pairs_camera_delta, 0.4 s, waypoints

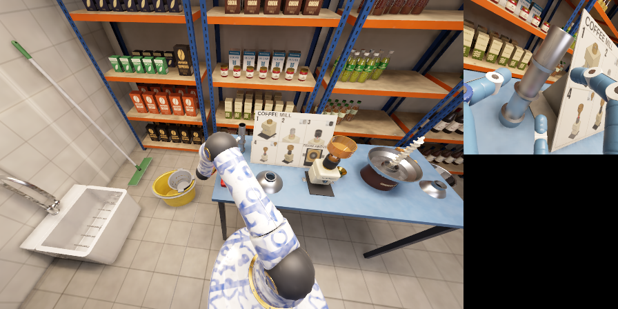R 18 -67 901, 59 -60 54, 81 44 -40, 79, tips 0 -48 147, 42 24 147, -41 24 147. Base. Camera 753, 0 -67 -74

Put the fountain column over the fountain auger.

position x=+13 y=-10 z=+7 rotation rx=+0.0 ry=-0.1 rz=+0.0 grip=-6 thumb thumb_x=+0 thumb_y=+2 thumb_z=+0 index index_x=-2 index_y=-1 index_z=+0 middle middle_x=+1 middle_y=-1 middle_z=+0 | base forward=+0 left=+0 turn_left=+0.0
